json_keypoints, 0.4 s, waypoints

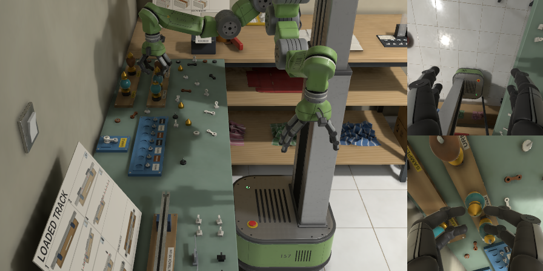R 554 -111 95, -1 0 -100, -93 37 1, 29, tips 19 -23 131, 18 22 131, -18 22 131, -18 -22 131. L 54 566 209, 0 0 -100, 100 7 0, 126, tips 18 74 147, 18 -74 147, -18 -74 147, -18 74 147. Base. Camera 348 1728 1016, 0 -83 -56, -100 0 -1
{"right": {"points": [555.3, -111.2, 214.9, 577.2, -120.4, 94.7, 531.7, -102.2, 95.1], "thumb": [18.6, -22.8, 130.5], "index": [18.4, 22.3, 131.0], "middle": [-18.4, 22.5, 130.9], "ring": [-18.4, -21.9, 130.8]}, "left": {"points": [53.7, 565.7, 329.4, 126.8, 570.5, 209.5, -18.9, 560.8, 209.2], "thumb": [18.4, 74.0, 146.6], "index": [18.4, -74.1, 146.5], "middle": [-18.4, -74.1, 146.5], "ring": [-18.4, 74.1, 146.5]}, "base": [0.0, 0.0, 0.000]}

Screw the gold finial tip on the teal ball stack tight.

{"right": {"points": [554.8, -111.1, 215.1, 574.3, -118.3, 95.0, 533.4, -104.4, 95.3], "thumb": [18.6, -18.8, 130.5], "index": [18.4, 18.3, 131.0], "middle": [-18.4, 18.5, 130.9], "ring": [-18.4, -17.9, 130.8]}, "left": {"points": [53.9, 565.6, 329.4, 127.0, 570.3, 209.5, -18.8, 560.6, 209.3]}, "base": [0.0, 0.1, 0.000]}
